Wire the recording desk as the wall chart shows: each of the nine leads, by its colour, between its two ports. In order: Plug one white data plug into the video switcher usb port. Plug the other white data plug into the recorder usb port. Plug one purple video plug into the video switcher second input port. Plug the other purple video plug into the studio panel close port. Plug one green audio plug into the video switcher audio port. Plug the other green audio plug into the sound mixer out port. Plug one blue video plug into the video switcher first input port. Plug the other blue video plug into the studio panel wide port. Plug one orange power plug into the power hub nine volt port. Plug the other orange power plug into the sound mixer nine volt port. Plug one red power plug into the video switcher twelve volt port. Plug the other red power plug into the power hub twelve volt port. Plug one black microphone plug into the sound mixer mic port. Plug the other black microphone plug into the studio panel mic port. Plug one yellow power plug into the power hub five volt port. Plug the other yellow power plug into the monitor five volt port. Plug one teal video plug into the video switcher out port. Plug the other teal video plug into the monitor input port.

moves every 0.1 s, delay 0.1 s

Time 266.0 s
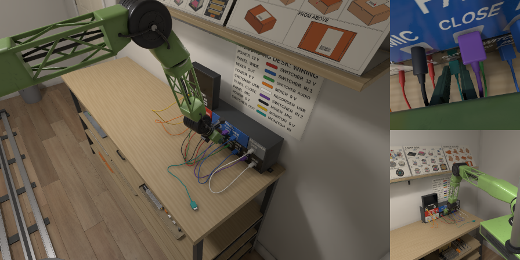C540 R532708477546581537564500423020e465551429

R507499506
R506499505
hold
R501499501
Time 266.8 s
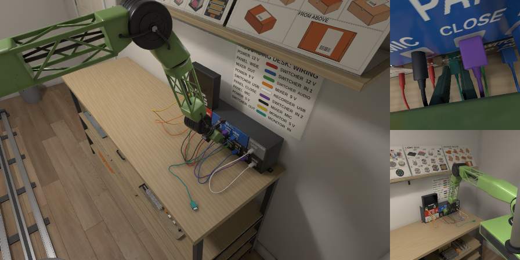C540 R533708477547580538563500423020e465551429

hold
R498499499500500500510
hold
hold
hold
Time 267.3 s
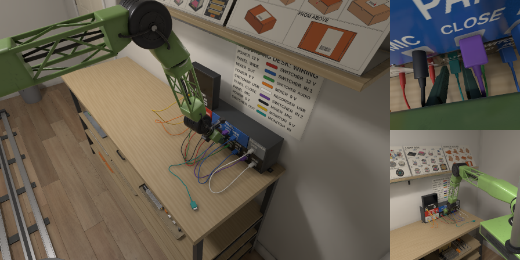C540 R533708477547580538563500423030e465551429

R498499499
R492490494
R486481488500501500500
R480479482500507500500
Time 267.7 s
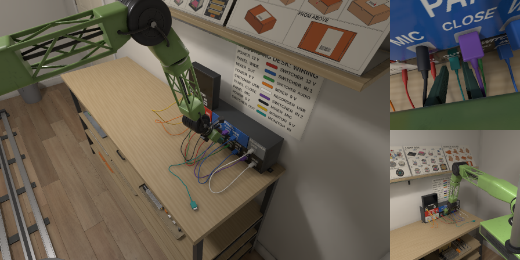C540 R529704474547580538563500422030e464545428

R476484477500514500500
R475488476500517500500
R475491475500518501500
R476492476500518501500
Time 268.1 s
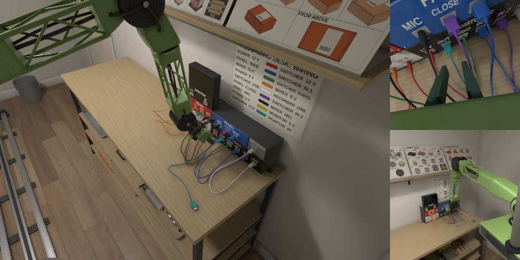C540 R519698464554580526543501410030e459535430

R476493476500518500500
R477494475500518500500
R478494475500518501500
R480495474499518501500
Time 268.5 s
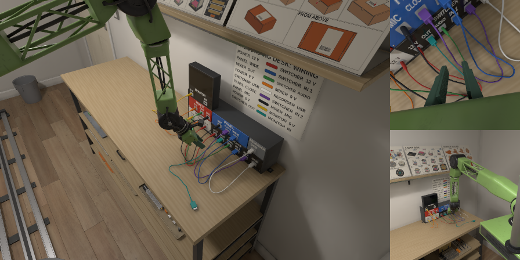C540 R509695452559580512517502401030e455530434

R482496472499518501500
R485496471500518500500
R487496470500519500500
R488497470500519501500
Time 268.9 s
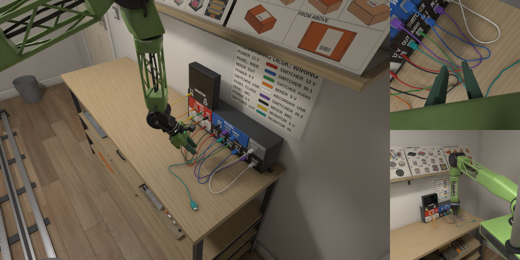C540 R502693439559580495489502401030e453527435

R490498469500518501500
R492498467500518501500
R493499467499518500500
R495500468499518500500
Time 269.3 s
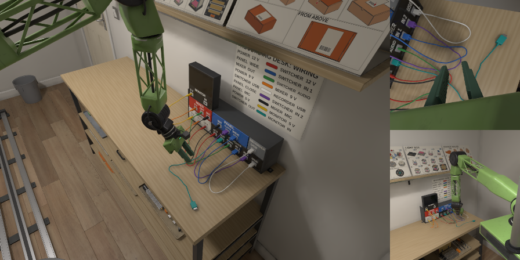C540 R498691425555581479463502407030e455525432

R497501468500518501500
R498501467500518501500
R498501466500518501500
R499502466500518500500
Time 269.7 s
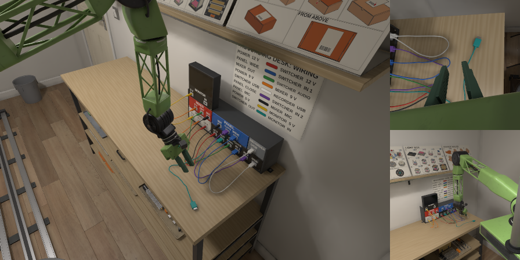C540 R497692410546582466439501421030e459525426

R500504466500518500500
R500506466500517501500
R501509467500517501500
R505515470500518501500
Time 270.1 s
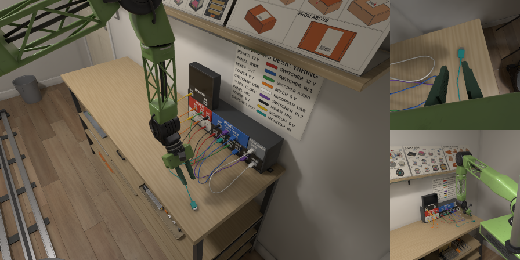C540 R497694397537582456422501438030e463526420

R508522476500518500500
R508525484500515500500
R507523492500512501500
R504514497500507500500
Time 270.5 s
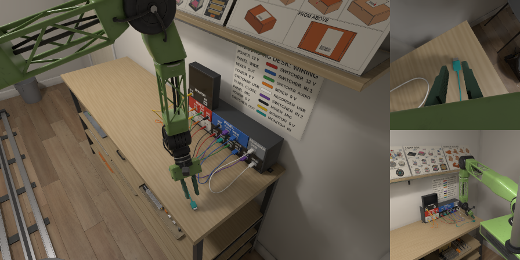C540 R501705387522582448408500461030e471538412

hold
R500499500500500500500
hold
R500501500
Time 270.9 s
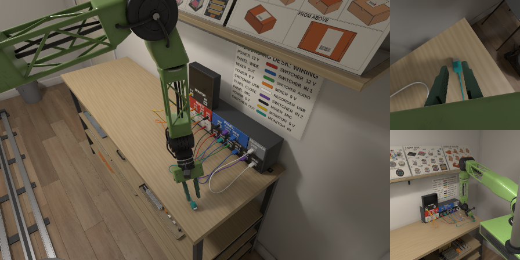C540 R501706387522582447407501463030e471539412

R500501500
R500505499
R500511497500499500500
R500513496500498501500
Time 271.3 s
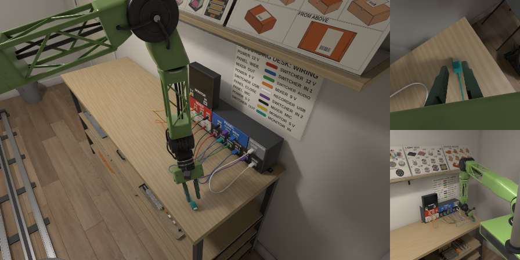C540 R501708386522582448407501462030e472542412

R500513497
R501512499
R501511500
R500507500
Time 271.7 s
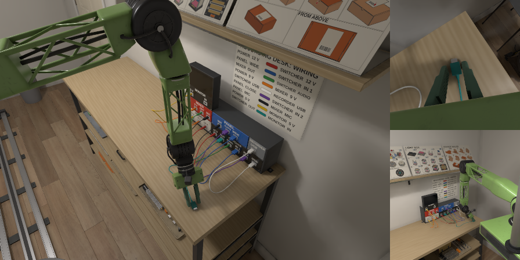C540 R501714386522582448408500461030e473547412

R499504500
R500501500
hold
R500500500500500500470
hold
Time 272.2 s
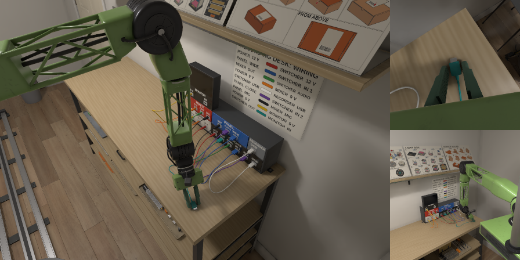C540 R501714386522582448408500461030e473548412

hold
hold
hold
hold
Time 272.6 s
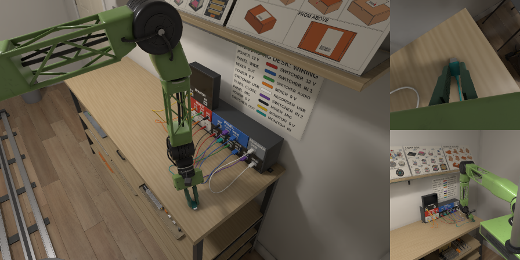C540 R501715386522582448408500461020e473548412

R500498500500499500500
R500487500500497500500
R501474502500494500500
R502467509500489500500
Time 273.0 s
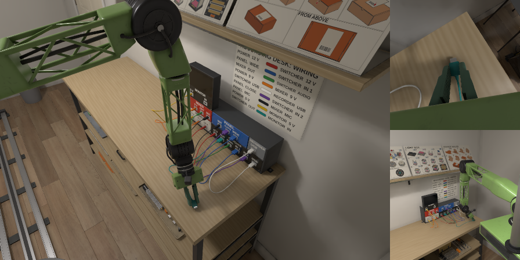C540 R502709386525582449410500457020e472542411

R503466518500484500500
R504473528500483500500
R504482535499483500500
R504487539499482500500
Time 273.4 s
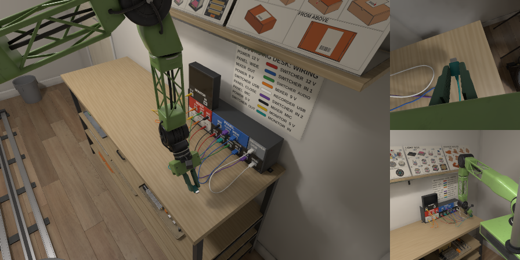C540 R503697398537582457424500435020e466530417

R503489539500482500500
R503490538501483500500
R504491538501483500500
R504492539500482499500
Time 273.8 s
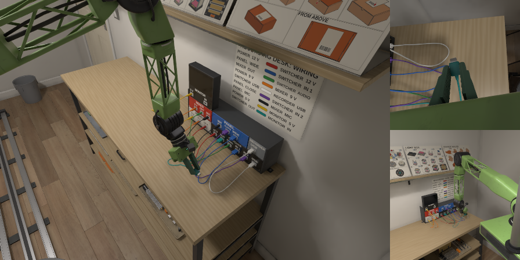C540 R504692415547582468444500417020e459526425

R503491538500482499500
R503492537500483500500
R503492537500483500500
R502491537501482500500
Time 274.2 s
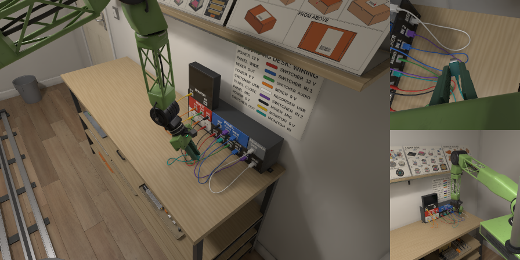C540 R505688432554582481468499405020e454523432

R501491538501482500500
R502491537500483500500
R502492537500483500500
R501492538501482500500
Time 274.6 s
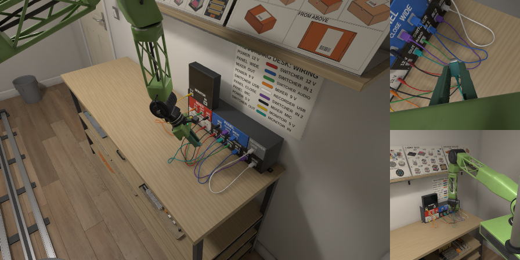C540 R506685447557582494491499400020e450520435

R501491538501482500500
R501491538500483500500
R501491538500483500500
R501491540500482500500
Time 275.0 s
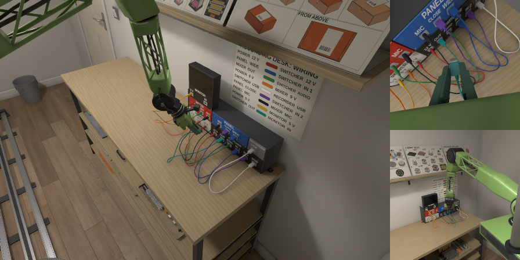C540 R506681466556582512522499402020e446517439

R501490541501482500500
R500490541501482500500
R500490541500483500500
R500490543500483500500
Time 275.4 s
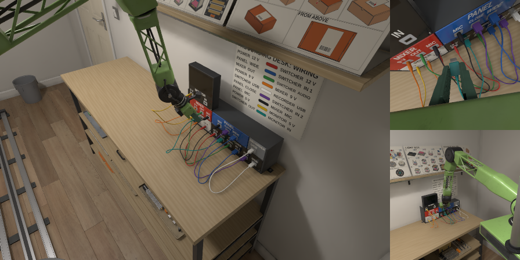C540 R506676484551582526547499412020e443516442

R502491544501483500500
R506493536501488500500
R508495526500493501500
R506497514
